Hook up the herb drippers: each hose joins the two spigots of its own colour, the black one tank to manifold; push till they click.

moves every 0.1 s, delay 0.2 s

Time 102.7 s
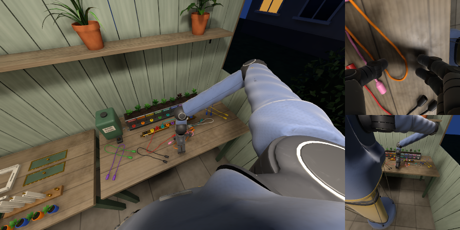C549 R514714355500600500517500402058t500459677i515539678m485539678e602572384

R500464498
R499472498
R499481500
R499488499t500508500i500491500m500491500
R499493499t500512500i500488500m500488500
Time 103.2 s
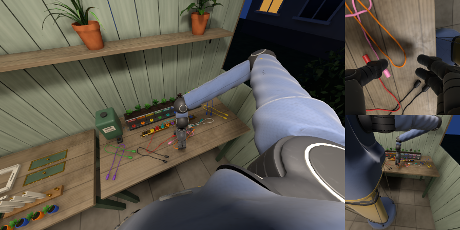C549 R514697355499600500517500402058t500459677i515539678m485539678e605561384

Rt500512500i500488500m500488500
Rt500504500i500498500m500498500
Rt500507498i500494498m500494498
Rt500503500i500496500m500496500
Rt500506499i500495499m500495499
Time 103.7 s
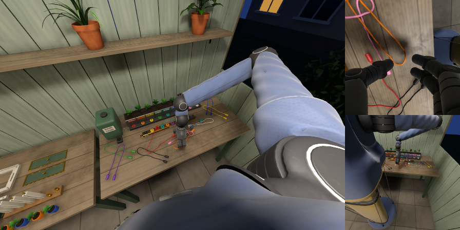C549 R514695355500600500517500402036t500470677i515529678m485529678e605560384

Rt500513496i500490497m500490497
Rt500501500i500499500m500499500
R499498498t500505498i500495499m500495499
R495498494t500494503i500503502m500503502
R491498490500499499500
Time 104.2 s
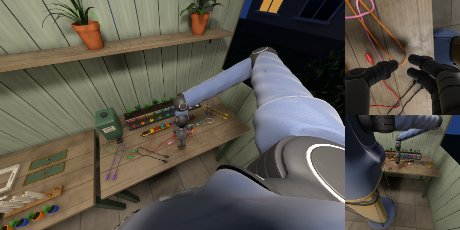C549 R514695355500600500517500402019t500480674i515521676m485521676e605560384

R487498487499491496500
R485497486497482493500e458495515
R483498486494473490500e442492517
R483498486491466487500
R483498486487462486500
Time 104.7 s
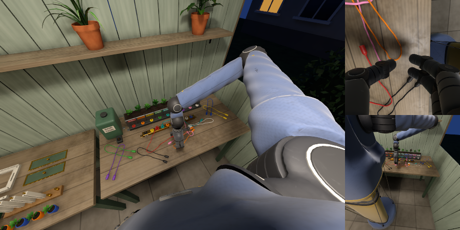C549 R508694349507600498536495407025t500475677i515523678m485523678e584559391

R484499486485461486500
R484500485483461487500
R484501485480462488500e429504500
R484501486477464489500e431506496
R483502486475465490500e435510493
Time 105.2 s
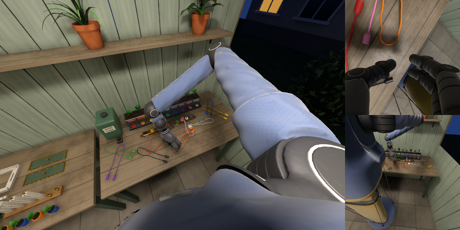C549 R501695341537592487582461459025t500475677i515523678m485523678e545560394

R484504485474467491500e436514489
R484506485472468492500e435514485
R484506487470471493500e436509482
R486509487470473493500e433507477
R487508488473478495500e433500474
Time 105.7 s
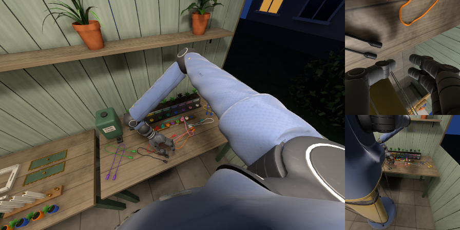C549 R493697334564574478575446538025t500475677i515523678m485523678e510566387

R487509488477483496500e437496471
R488512488485489498500e447497473
R489514489494495500500e466503481
R492513491499499500500e483510489
R495510493500500500500e493511494
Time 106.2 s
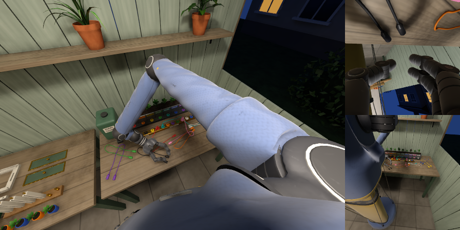C549 R487703327578558474552466578025t500475677i515523678m485523678e480565374

R496505496e497507497
Re497502498
hold
R500499498
hold
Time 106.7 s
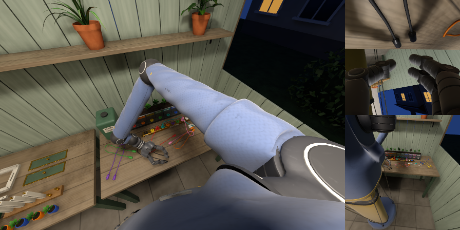C549 R485707325578557474551466579025t500475677i515523678m485523678e477568371

hold
R500503498
R500507497
R500514495
R500519495
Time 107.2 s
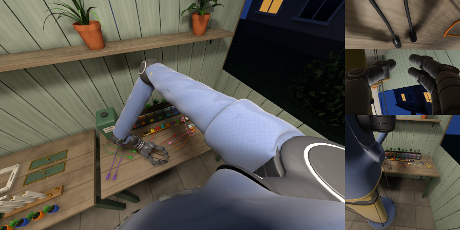C549 R485708325577558474552466579025t500475677i515523678m485523678e477570371

R500520496
R500517497t500501500
R500511499t500504499i500498500m500498500
R500507499t500504500i500497500m500497500
R501505501t500503500i500496500m500496500
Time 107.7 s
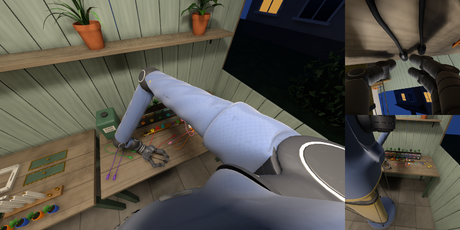C549 R485718323578557474552466579023t500477676i515523678m485523678e476578369

R502504502t500502501i500501500m500496500
R503504503t500501501i500501500m500496500
R503503504t500501502m500496500
Rt500500502m500496500
R502502502t500501501m500496500
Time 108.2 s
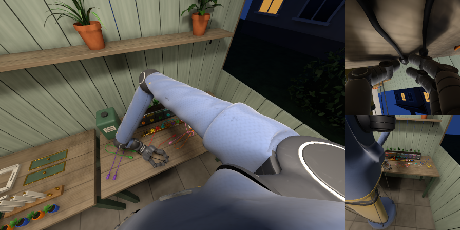C549 R485719324578557473552467579012t500485675i515522678m485517678e476578369

Rt500502501m500496500
R501502501t500503501m500496500
R500502501m500495500
Rt500496501m500495500
R500501500m500495500
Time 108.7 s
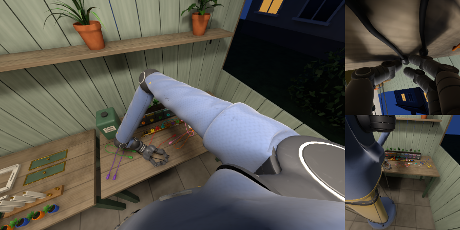C549 R485719325578557474552466579005t500489676i515522678m485512678e476578369

R499501501t500509496i500491497m500493496
Rt500520491i500483494m500487493
Rt500527485i500476490m500482489
R499498499t500523486m500484491
R499496499t500522487i500475490
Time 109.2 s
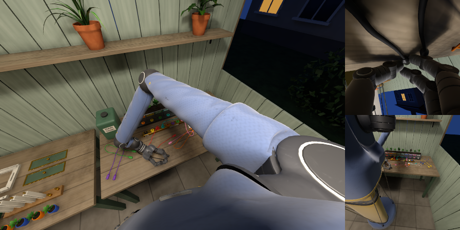C549 R485719325578557474552466578000t500493674i515522678m485504675e475578369

R499491499t500519490i500476491m500487494
R500488499t500514493i500481493m500491496
R500489498t500509496i500485495m500495498
R500491498t500507497i500488496m500497499
R499494499500501500500
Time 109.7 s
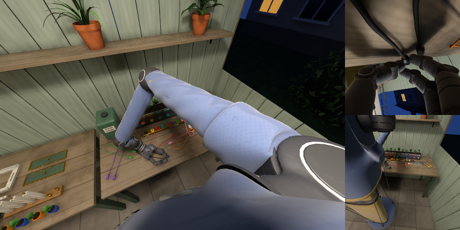C549 R485716325577558474552466579000t500494674i515522678m485503675e477575370

Ri500487496
hold
hold
hold
R497494502
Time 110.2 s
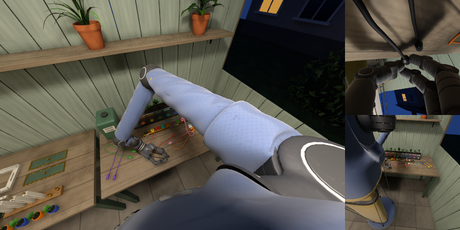C549 R485714325577558473552466578000t500493675i515522678m485504676e477574370

R493489506500501500500
R490485511500506500500
R489484514500513501500e517487513
R489485515501522501500t500510495i500486495m500495497e532486520
R491488515501529501500t500510496m500495498e550495527
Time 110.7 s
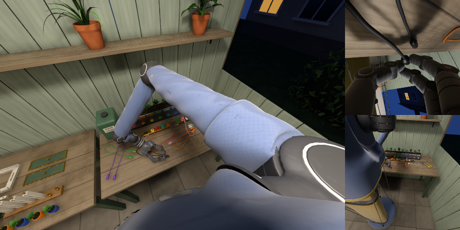C549 R481708330574558466560467573000t500493675i515522678m485504676e481569374

R493490514501532502500t500511495i500485495m500494497e565501531
R494493512501531502500t500513494i500483494m500492497e569508528
R494493510501530501500t500516492i500480493m500490495
R494493509502530501500t500519489i500478491m500488493
R493494508502530501500t500522487i500476490m500486492
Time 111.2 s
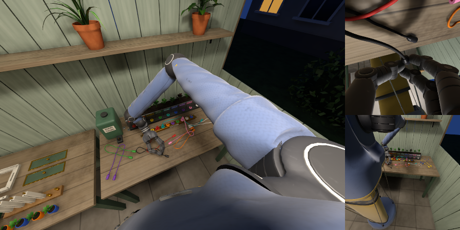C549 R475703336544561434590467529000t500493675i515521678m485503675e514569388

R493494509502530501500t500523486i500474489m500485492
R494494509502530501500e579516504
R494494510502531501500t500522487e575506501
R494495509502531501500e569497498
R493494509502532500500e567495495
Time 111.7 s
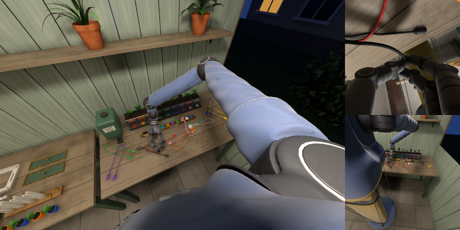C549 R470701342502564424592468476000t500494674i515521678m485502675e555575393

R492494509503534500500e573504489
R491494509504536499500e578513482
R491493510507538497500e571515479
R490493511510540493500e559510480
R488492511511540489500e535501488
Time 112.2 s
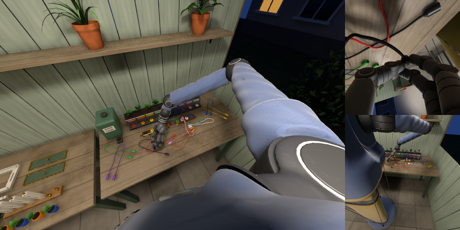C549 R464698349460571442557470424000t500494674i515521678m485502675e592577387

R487492510511540486500e510493498
R487493510509537485500e490492505
R488494509507535484500e472494510
R489494510505533484500e461491514
R489494510502531485500e451488515
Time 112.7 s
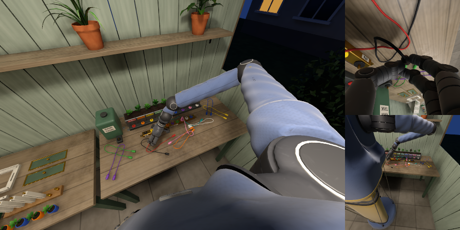C549 R458695357456589488485480403000t500494674i515521678m485502675e593574387

R489494510500530484500
R489494511499531484500
R489495511497532484500
R489495513494534483500e439489506
R488495516491537482500e441492503
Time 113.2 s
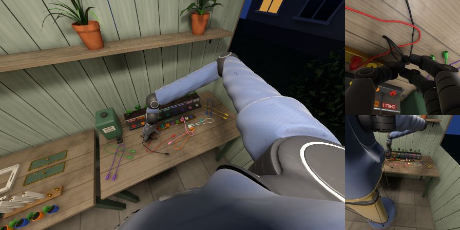C549 R454693364481598505430490429000t500494674i515521678m485502675e564569393

R488495518488538482500e449495500
R489496519486537484500e452481500
R488497523483530485500e454476498
R488497525479521486500e457495495
R489498524479512489500e453500493
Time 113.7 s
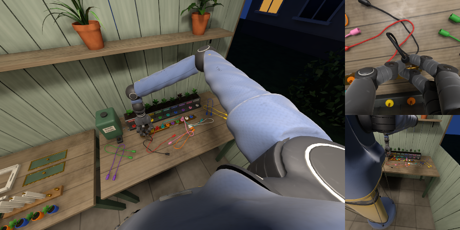C549 R449691375510598482401507488000t500494674i515521678m485502675e538560394

R491504520481504490500t500519490i500475490m500487494e440499487
R490504520484500492500t500516492i500478491m500489495e431500483
R489508518487500494500t500519490i500475490m500487494e429505479
R491513515492500496500t500522487i500474488m500485491e438511479
R494518511497500498500t500520489i500475490m500487493e457517482
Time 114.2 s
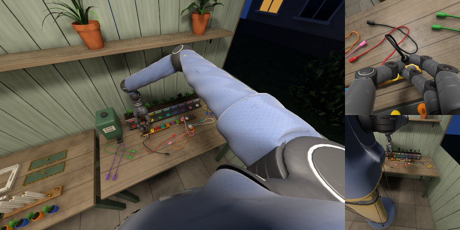C549 R444694386522583448403522494000t500494675i515521678m485502675e507560386

R497519506t500518491i500477491m500489494e472520488
R499516502t500515493i500479492m500491496e483517491
R500509500t500513494i500482493m500493497
R500502499t500508497i500486495m500497499
hold
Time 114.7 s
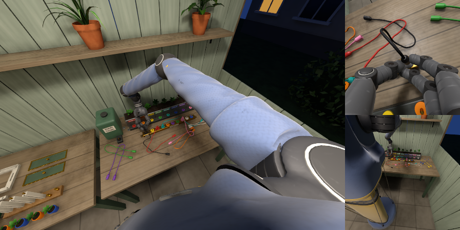C549 R442702390524580445403524493000t500493675i515521678m485502675e495567381

hold
Rt500510496m500496498
R500499498
hold
R501499497
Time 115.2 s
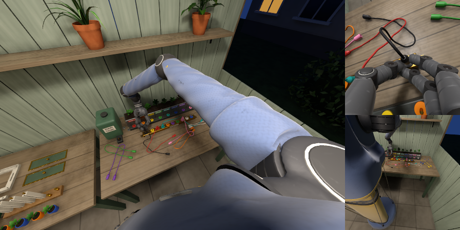C549 R442703390524581446403524493000t500493676i515521678m485503676e495567381

hold
R500499498
hold
hold
R500499498
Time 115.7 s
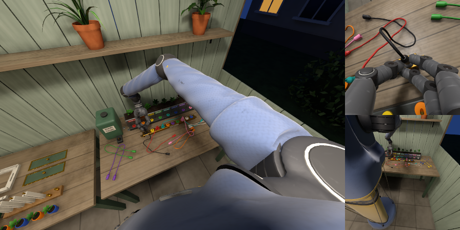C549 R442703390524581446403524493000t500493676i515521678m485503676e495567381

R501502496501503498500t500513494i500483494m500493497
R502505494502505496500m500493496
R502506495501504497500i500482493m500492496
R501505498t500513493
R500504499
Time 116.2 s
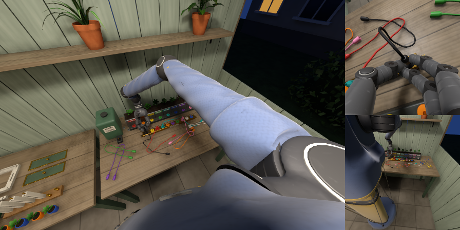C549 R442705389524581446404527498000t500493676i515521678m485502676e496569381

R500504498
R500505497
R500506497
R501507497t500515493i500481493m500491496
R501509497t500519490i500478491m500488494
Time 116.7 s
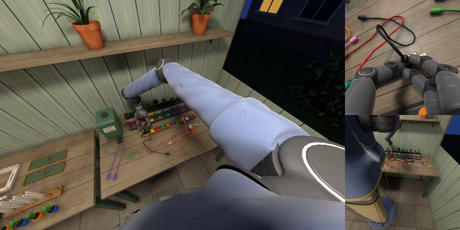C549 R442708389524580446404527499000t500493675i515521678m485502676e495572380

R501511496t500522488i500475490m500486492
R501513495t500526485i500473489m500483491
R501511496t500530481i500472489m500481489
Rt500533478i500470487m500479487
R502509496m500480488
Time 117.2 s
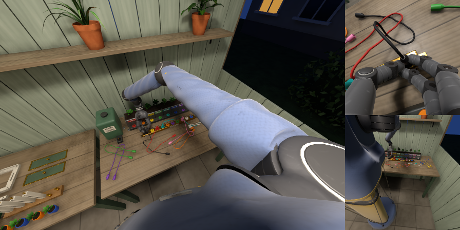C549 R442711390523580445404527499000t500493675i515520677m485501675e493574380

hold
Rt500532479
hold
R501508496t500525485i500477491m500485491
R501505497t500509496i500492498m500495498
R501502498t500499500i500501500m500501500
R501500498501500499500t500498500i500502500m500502500
R501499497t500497500i500503500m500504500
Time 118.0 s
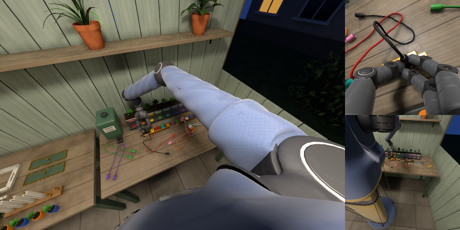C549 R442711390524580445404527498000t500492675i515521677m485501675e493574380

Rt500497500i500503500m500505501
R500498497t500487501i500511500m500518502
Rt500486502i500510501m500519504
R500497499i500506501m500520504
R498492502t500494501i500499501m500519505
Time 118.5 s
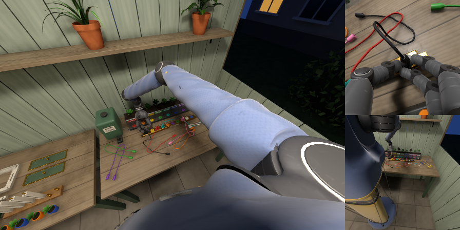C549 R442710389524581446404528499016t500481676i515530677m485509674e494574379

R496485506i500495500m500517504
R495472511i500493500m500507502
R494460512i500494500m500499500e484472496
R496452507501498501500m500496499e494457501
R502451499501496503500m500496499e511457508
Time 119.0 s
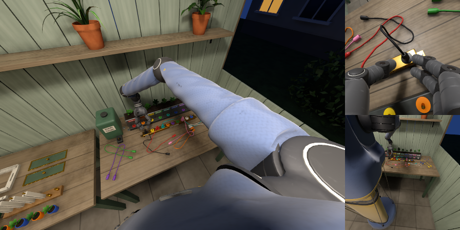C549 R440699394524581446404528499028t500476677i515526678m485527679e492565379

R511460491502494505500i500499500e531462515
R519471485503492508500e548471518
R528484479504489510500m500499500e558481518
R534493476505486511500e561484516
R539503471506484511500e559487512
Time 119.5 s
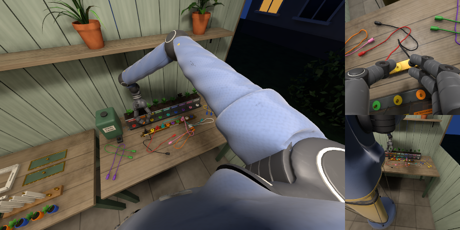C549 R448681390521587454402516486026t500476677i515524678m485524678e515543389

R542505471507483512500e560486509
R545510469508482512500e558489506
R546512469509481512500
R546512468509480511500e559510502
R547513469509480510500e564525500
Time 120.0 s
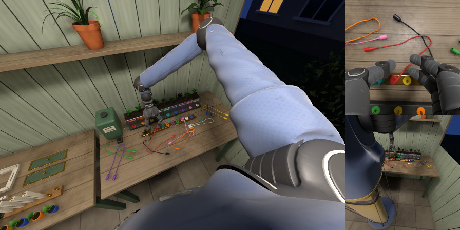C549 R471685375512596474411499455026t500476677i515524678m485523678e547535393

R546517470509480508500e565536498
R544519470510480507500e565547495
R539522472509482506500e557543492
R535525476508486504500e540529492
R528527480505491502500e530525493
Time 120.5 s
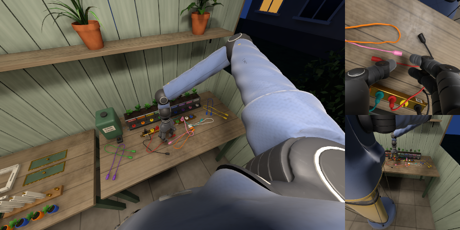C549 R495696360502600495434497425026t500476677i515524678m485523678e580555392

R520524485502496501500e529530491
R515520489501499500500e525530491
R510513493
R505511496
R501512497
